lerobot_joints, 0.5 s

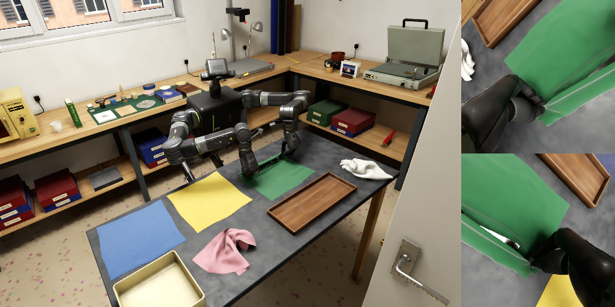R joints 104 36 -81 98 88 -97 61, 490 -132 42, -49 0 -87, 87 1 -49, 0, tips 16 42 126, 25 47 125, 7 51 127, -10 43 56, -22 42 51. L joints 105 34 -82 97 89 -96 63, 488 112 43, -49 0 -87, -87 0 49, 0, tips 15 -42 125, 22 -53 126, 4 -50 126, -13 -47 122, -28 -48 110. Torso joints 174. Base. Camera 1325 -757 823, -71 46 -54, 58 81 -8
{"right_j1.pos": 103.8, "right_j2.pos": 36.0, "right_j3.pos": -80.7, "right_j4.pos": 97.6, "right_j5.pos": 87.8, "right_j6.pos": -97.3, "right_j7.pos": 60.7, "right_grip.pos": 0, "right_thumb_x.pos": 15.6, "right_thumb_y.pos": 41.7, "right_thumb_z.pos": 125.7, "right_index_x.pos": 24.6, "right_index_y.pos": 47.1, "right_index_z.pos": 124.7, "right_middle_x.pos": 6.7, "right_middle_y.pos": 51.3, "right_middle_z.pos": 126.8, "right_ring_x.pos": -9.7, "right_ring_y.pos": 42.6, "right_ring_z.pos": 55.9, "right_little_x.pos": -21.7, "right_little_y.pos": 41.8, "right_little_z.pos": 50.7, "left_j1.pos": 105.2, "left_j2.pos": 33.6, "left_j3.pos": -82.3, "left_j4.pos": 97.1, "left_j5.pos": 88.5, "left_j6.pos": -96.2, "left_j7.pos": 63.4, "left_grip.pos": 0, "left_thumb_x.pos": 15.1, "left_thumb_y.pos": -42.2, "left_thumb_z.pos": 124.7, "left_index_x.pos": 21.9, "left_index_y.pos": -53.0, "left_index_z.pos": 126.5, "left_middle_x.pos": 3.6, "left_middle_y.pos": -50.3, "left_middle_z.pos": 126.3, "left_ring_x.pos": -12.7, "left_ring_y.pos": -47.2, "left_ring_z.pos": 121.5, "left_little_x.pos": -27.7, "left_little_y.pos": -48.4, "left_little_z.pos": 109.6, "t1.pos": 174.4, "forward.pos": 0.0, "left.pos": 0.0, "turn_left.pos": 0.0}

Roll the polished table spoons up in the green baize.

{"right_j1.pos": 101.8, "right_j2.pos": 32.9, "right_j3.pos": -81.7, "right_j4.pos": 89.5, "right_j5.pos": 88.9, "right_j6.pos": -98.0, "right_j7.pos": 56.1, "right_grip.pos": 0, "right_thumb_x.pos": 19.9, "right_thumb_y.pos": 81.2, "right_thumb_z.pos": 105.8, "right_index_x.pos": 17.2, "right_index_y.pos": 30.5, "right_index_z.pos": 116.5, "right_middle_x.pos": 3.8, "right_middle_y.pos": 32.1, "right_middle_z.pos": 115.1, "right_ring_x.pos": -9.8, "right_ring_y.pos": 42.8, "right_ring_z.pos": 55.8, "right_little_x.pos": -21.4, "right_little_y.pos": 41.9, "right_little_z.pos": 50.6, "left_j1.pos": 102.9, "left_j2.pos": 30.7, "left_j3.pos": -83.1, "left_j4.pos": 89.2, "left_j5.pos": 89.8, "left_j6.pos": -96.7, "left_j7.pos": 58.5, "left_grip.pos": 1, "left_thumb_x.pos": 19.9, "left_thumb_y.pos": -77.6, "left_thumb_z.pos": 105.8, "left_index_x.pos": 18.5, "left_index_y.pos": -28.0, "left_index_z.pos": 114.9, "left_middle_x.pos": 4.8, "left_middle_y.pos": -38.6, "left_middle_z.pos": 119.7, "left_ring_x.pos": -12.7, "left_ring_y.pos": -47.1, "left_ring_z.pos": 121.5, "left_little_x.pos": -27.6, "left_little_y.pos": -48.4, "left_little_z.pos": 109.6, "t1.pos": 174.4, "forward.pos": 0.0, "left.pos": 0.1, "turn_left.pos": 0.0}
